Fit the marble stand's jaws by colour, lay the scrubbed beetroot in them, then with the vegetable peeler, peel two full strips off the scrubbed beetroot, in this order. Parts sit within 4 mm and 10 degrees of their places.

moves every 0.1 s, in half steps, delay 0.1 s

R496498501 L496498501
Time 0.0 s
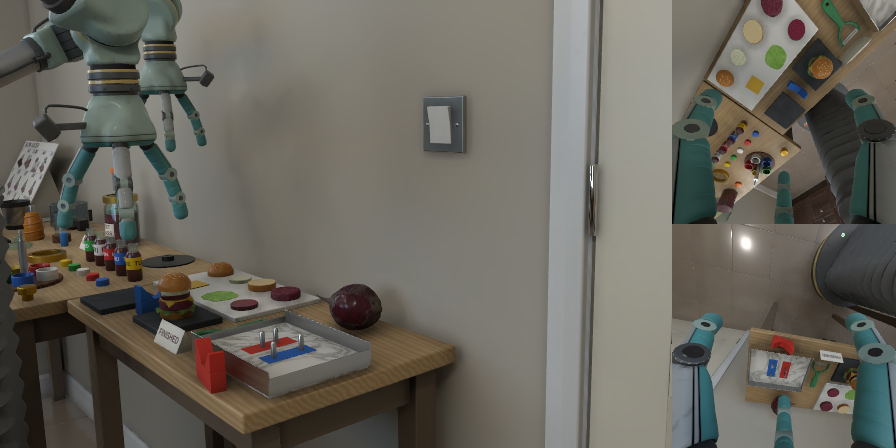C510 R436532466500600500469500595142t500418647i571541647m429541647e394446417 L422516588500600500531500405142t500582647i571459647m429459647e366461632

B500498501
B501493502
B503486505
B505479507
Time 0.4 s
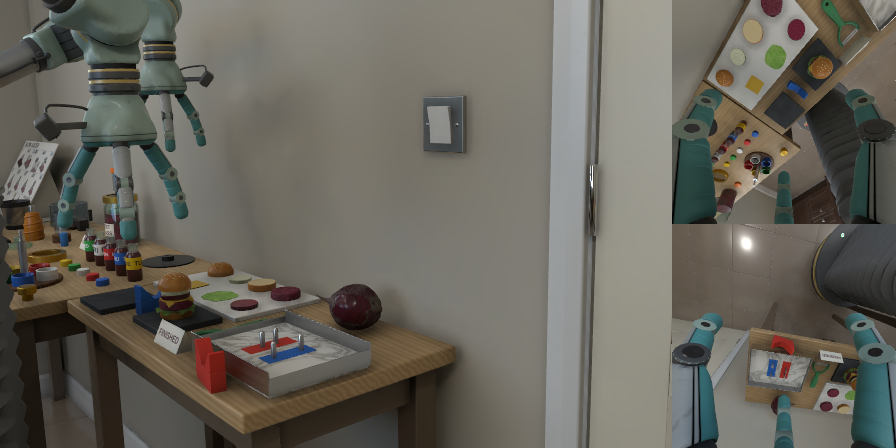C510 R437532466500600500468500595142t500418647i571541647m429541647e395446415 L422516588500600500532500405142t500582647i571459647m429459647e367461630

R503500493 B507472510
L503498493 B508464512
B510458514
R499498496 B511452516
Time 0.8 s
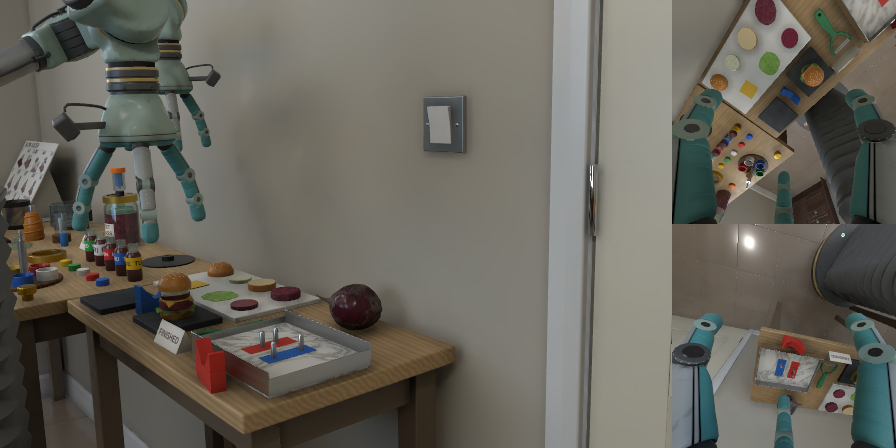C510 R445532459500600500465500594142t500418647i571541647m429541647e403446409 L426516580500600500534500406142t500582647i571459647m429459647e369461623

B512448518
B513443520
B514439522
B515434523
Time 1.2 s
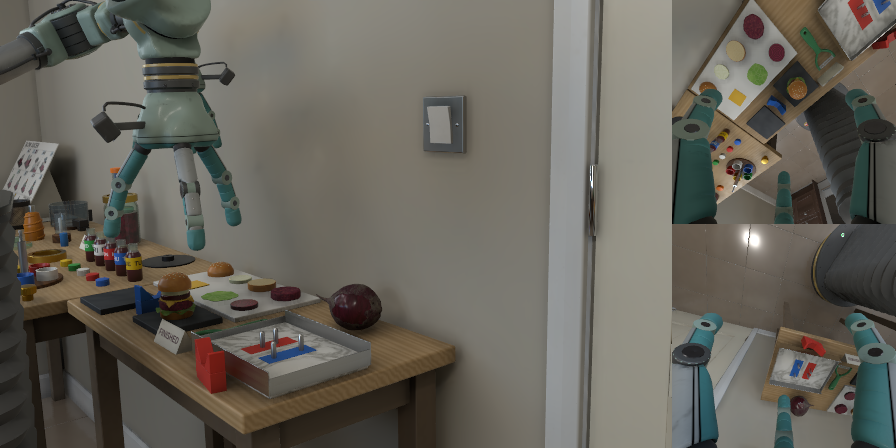C510 R460532447500600500461500592142t500418647i571541647m429541647e419446395 L435516567500600500539500408142t500582647i571459647m429459647e375461608

B516432523
B517430524
B517429524
B517428525
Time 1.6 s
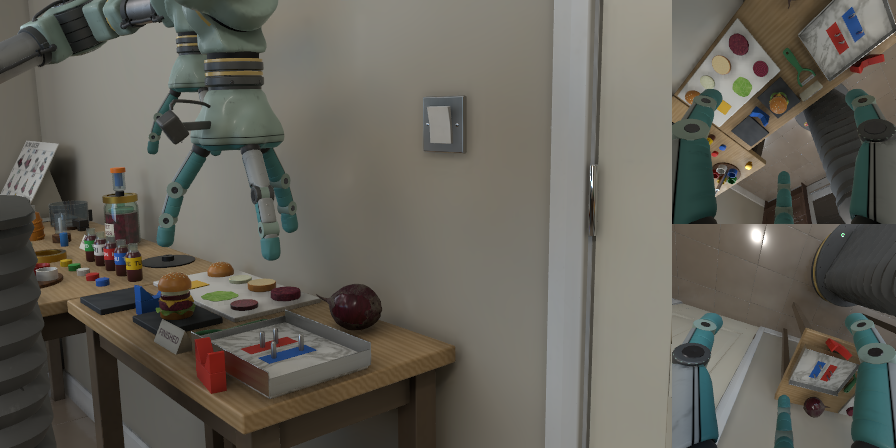C510 R479532432500600500455500589142t500418647i571541647m429541647e441446379 L446516551500600500545500411142t500582647i571459647m429459647e384461588

B516428525
B516429525
B516431524
B516434523
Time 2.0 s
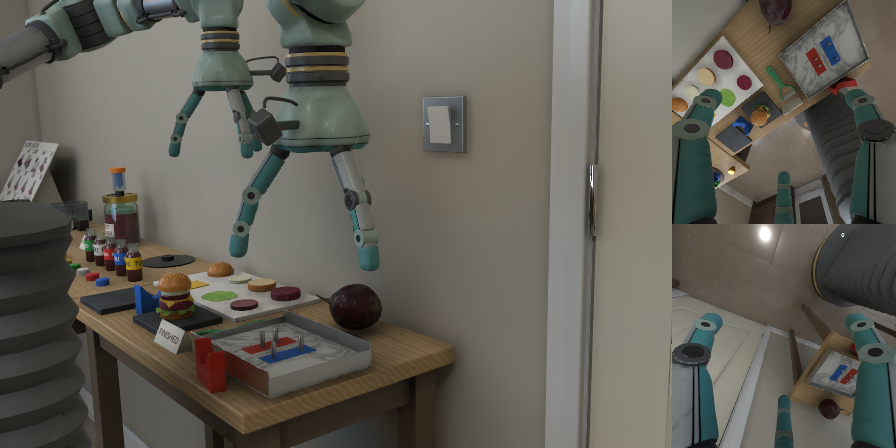C510 R501532419500600500448500586142t500418647i571541647m429541647e467446363 L459516534500600500551500414142t500582647i571459647m429459647e394461567

B515437521
B514441520
B513446519
B511451518
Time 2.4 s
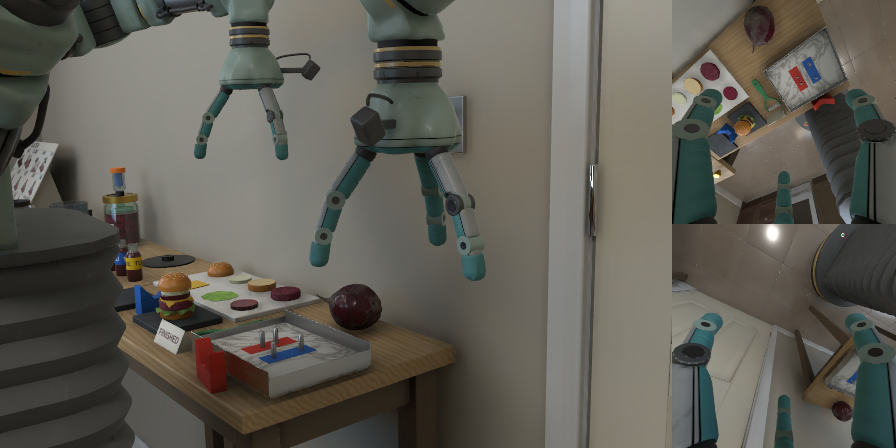C510 R522532407500600500443500582142t500418647i571541647m429541647e495446348 L473516520500600500557500418142t500582647i571459647m429459647e408461546

B510456515
B508462513
B507469510
B505476508
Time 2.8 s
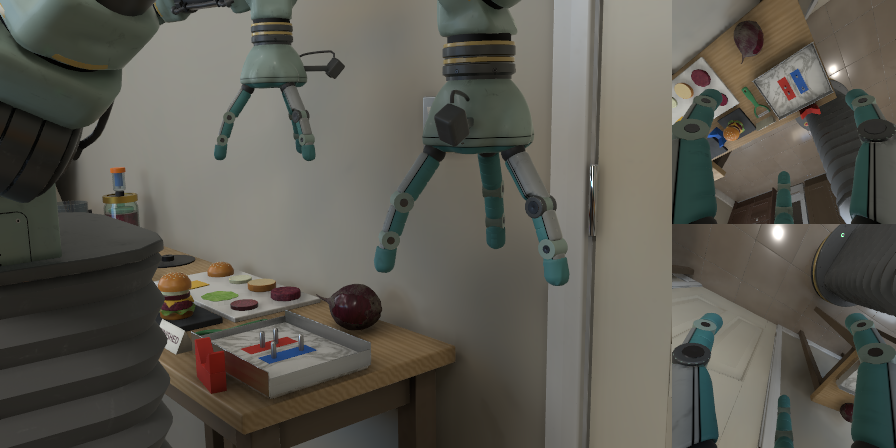C510 R535532401500600500440500580142t500418647i571541647m429541647e510446341 L482516512500600500560500420142t500582647i571459647m429459647e415461536

B504483506
B502490504
hold
hold
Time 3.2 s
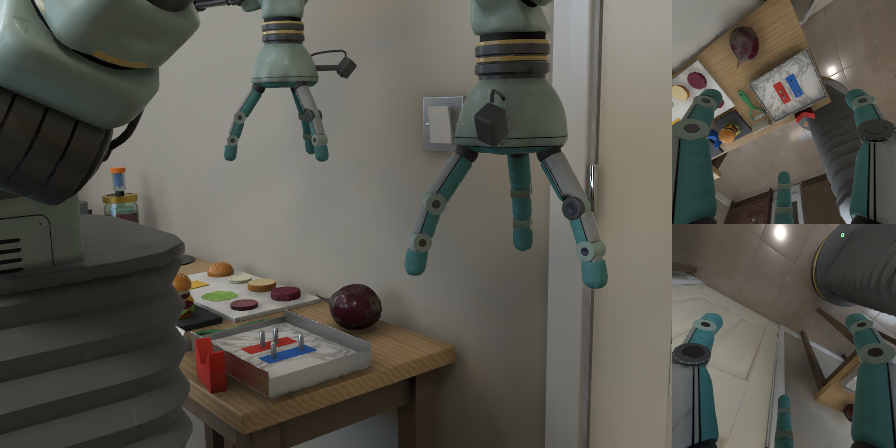C510 R538532400500600500439500579142t500418647i571541647m429541647e514446339 L484516510500600500561500421142t500582647i571459647m429459647e417461533

hold
hold
hold
L495508495500492500500t500497500i497502500m503502500
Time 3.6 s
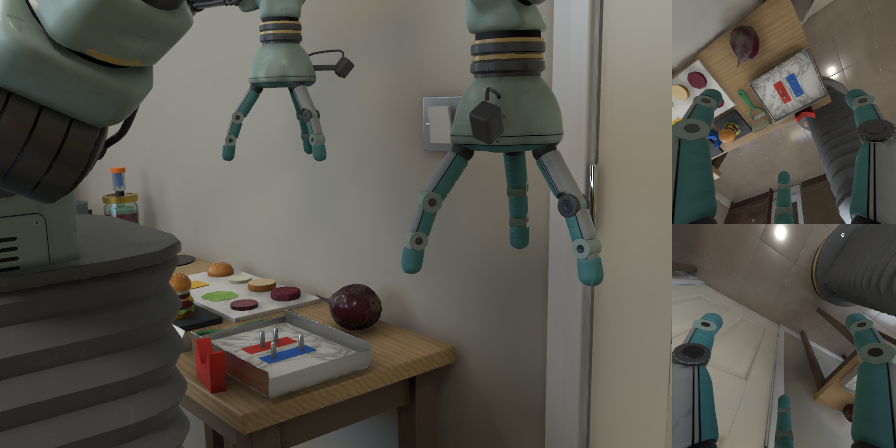C510 R538532400500600500439500579142t500418647i571541647m429541647e514446339 L483516510500600500561500421142t500582647i571459647m429459647e417461533

L488518490500484500500t500488500i490506500m510506500
L480534486500472500500t500488500i490506500m510506500
L475544481500464500500t500490500i491505500m509505500
L472554477500458500500t500494500i490505500m510505500
